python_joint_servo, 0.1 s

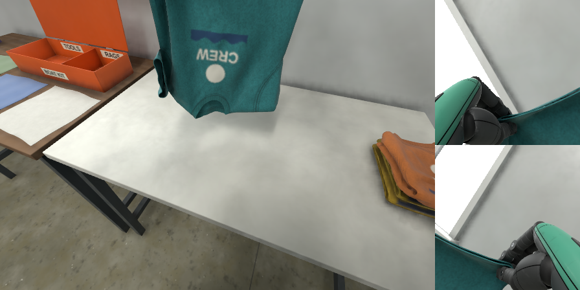R joints 97 57 -41 112 51 -63 44, 589 -202 486, 74 23 -64, 64 6 77, 0, tips 16 39 125, 22 53 126, 4 48 126, -13 47 121, -27 49 110. L joints 111 41 -60 105 45 -60 55, 607 49 486, 70 -32 -64, -63 15 -76, 0, tips 13 -40 125, 17 -53 126, 3 -49 126, -13 -47 122, -28 -49 109. Torso joints 181. Base. Head -4 36. Camera 174 -9 424, 67 -5 -74, -7 -100 1
right.servo_j([1.698, 1.003, -0.713, 1.960, 0.893, -1.093, 0.766])
right.gripper.move(0.000)
right.move_thumb(0.016, 0.039, 0.125)
right.move_index(0.022, 0.053, 0.126)
right.move_middle(0.004, 0.048, 0.126)
right.move_ring(-0.013, 0.047, 0.121)
right.move_little(-0.027, 0.049, 0.110)
left.servo_j([1.940, 0.717, -1.046, 1.839, 0.777, -1.044, 0.964])
left.gripper.move(0.000)
left.move_thumb(0.013, -0.040, 0.125)
left.move_index(0.017, -0.053, 0.126)
left.move_middle(0.003, -0.049, 0.126)
left.move_ring(-0.013, -0.047, 0.122)
left.move_little(-0.028, -0.049, 0.109)
torso.move(0.181)
base.move(0.000, 0.000, 0.000)
head.move(-0.068, 0.630)

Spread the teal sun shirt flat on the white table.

right.servo_j([1.696, 1.008, -0.710, 1.962, 0.897, -1.091, 0.765])
right.move_thumb(0.017, 0.064, 0.114)
right.move_index(0.020, 0.037, 0.120)
right.move_middle(0.005, 0.043, 0.122)
left.servo_j([1.943, 0.714, -1.047, 1.839, 0.776, -1.048, 0.964])
left.move_thumb(0.018, -0.066, 0.114)
left.move_index(0.019, -0.036, 0.120)
left.move_middle(0.004, -0.041, 0.122)
left.move_little(-0.028, -0.050, 0.109)
